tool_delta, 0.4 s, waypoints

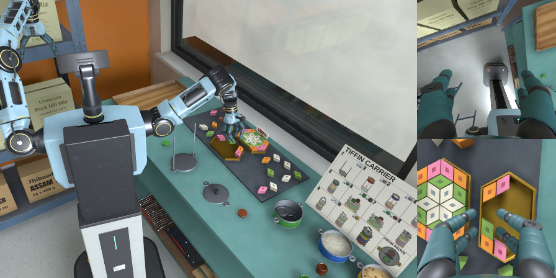R 209 1022 1305, 21 94 -27, -80 0 -60, 32, tips 19 -24 131, 19 24 131, -19 24 131, -19 -24 131. L -657 645 1310, 0 100 0, 94 0 35, 112, tips 19 66 131, 19 -66 131, -19 -66 131, -19 66 131. Base. Camera 1083, 5 62 78, 100 -8 0

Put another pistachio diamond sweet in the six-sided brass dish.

R640452537508505478501t500500500i500500500m500499500r500499500 L500500500500500500500 B500500500
